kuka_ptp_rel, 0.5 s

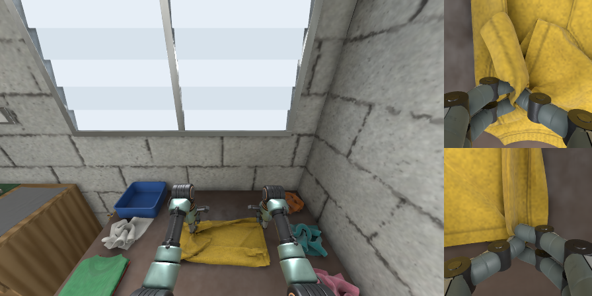R joints 32 -4 73 -1 -95 2, 624 -193 40, 18 5 -98, 98 0 18, 0, tips 0 -2 141, 12 5 144, -12 5 144. L joints 31 -12 78 -5 -104 5, 585 124 61, 8 -10 -99, -100 -1 -8, 0, tips 0 5 141, 12 -7 144, -12 -8 145. Torso joints 762. Base. Head 0 28. Camera 146 0 712, 88 0 -47, 0 -100 0

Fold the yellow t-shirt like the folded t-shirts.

R: PTP_REL {A1 -11.38, A2 -0.53, A3 16.06, A4 0.04, A5 3.42, A6 -1.15}
L: PTP_REL {A1 -7.73, A2 3.78, A3 9.59, A4 11.44, A5 3.99, A6 0.10}
